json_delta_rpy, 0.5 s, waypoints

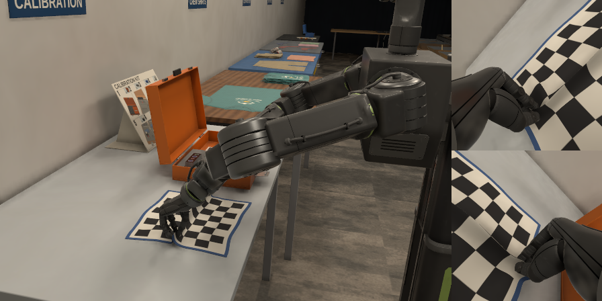R 549 -127 827, 2 0 -100, 100 -6 2, 0, tips 12 26 104, 15 38 104, 4 37 105, -11 38 103, -23 40 92. L 556 132 826, 2 0 -100, -100 5 -2, 0, tips 13 -25 104, 19 -37 104, 4 -38 105, -11 -38 102, -23 -40 92. Base. Camera 206 1101 1402, 21 -92 -32, -97 -23 4

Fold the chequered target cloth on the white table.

{"right": {"position": {"x": -0.2, "y": 0.0, "z": 14.5}, "rotation": {"roll": 0.0, "pitch": 0.1, "yaw": 0.0}, "grip": 0.01, "thumb": {"thumb_x": 2.2, "thumb_y": 12.4, "thumb_z": -3.5}, "index": {"index_x": 1.2, "index_y": -6.9, "index_z": -3.1}, "middle": {"middle_x": 0.1, "middle_y": -2.3, "middle_z": -1.6}, "ring": {"ring_x": 0.0, "ring_y": 0.7, "ring_z": -0.1}, "little": {"little_x": -0.5, "little_y": -0.4, "little_z": -0.1}}, "left": {"position": {"x": -0.9, "y": 0.3, "z": 14.0}, "thumb": {"thumb_x": 0.8, "thumb_y": -14.4, "thumb_z": -4.2}, "index": {"index_x": -2.5, "index_y": 6.3, "index_z": -3.4}, "middle": {"middle_x": 0.3, "middle_y": 4.0, "middle_z": -2.1}, "ring": {"ring_x": 0.0, "ring_y": -0.6, "ring_z": -0.1}, "little": {"little_x": 0.0, "little_y": -0.7, "little_z": 0.0}}, "base": {"forward": 0.0, "left": -0.1, "turn_left": 0.0}}
